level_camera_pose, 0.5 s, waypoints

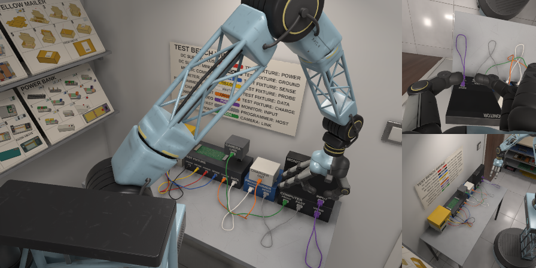R 410 704 786, -2 100 1, -91 -3 42, 22, tips 0 -24 158, 30 124 158, 0 22 160, -30 125 156. Base. Camera 975, 1 52 86, 100 -2 0
R602676447498600501409497542022t500500500i500500500m500500500r500500500 B500500500

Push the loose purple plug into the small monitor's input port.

done
